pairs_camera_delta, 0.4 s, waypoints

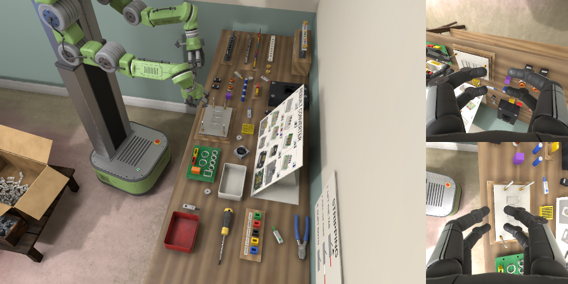R -61 -181 1454, 24 32 92, 96 4 -27, 24, tips 18 -20 146, 18 20 147, -18 20 147, -18 -20 147. L -70 -357 1550, 16 87 46, 14 -49 86, 31, tips 18 24 131, 18 -24 131, -18 -24 131, -18 24 130. Base. Camera 1990, 0 -63 -78

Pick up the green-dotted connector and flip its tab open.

R: position x=+14 y=-6 z=-79 rotation rx=-15.3 ry=-19.2 rz=-8.0 thumb thumb_x=+0 thumb_y=+0 thumb_z=+0 index index_x=+0 index_y=+0 index_z=+0 middle middle_x=+0 middle_y=+0 middle_z=+0 ring ring_x=+0 ring_y=+0 ring_z=+0 | L: position x=+27 y=-58 z=+27 rotation rx=+20.3 ry=-4.6 rz=-9.0 grip=+1 thumb thumb_x=+0 thumb_y=+0 thumb_z=-1 index index_x=+0 index_y=-1 index_z=+0 middle middle_x=+0 middle_y=-1 middle_z=+0 ring ring_x=+0 ring_y=+0 ring_z=+0
